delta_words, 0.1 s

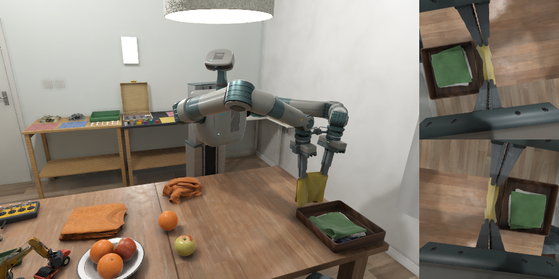R 431 533 1080, 11 99 4, 30 0 -95, 4. L 547 533 1115, -12 99 -3, -30 0 95, 3. Base. Camera 712, 0 32 95, 100 0 0

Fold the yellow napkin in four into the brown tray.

R right 4 down 8 near 13 tipaway 0 open 2 L right 4 down 8 near 13 tipaway 0 open 3 B500500500
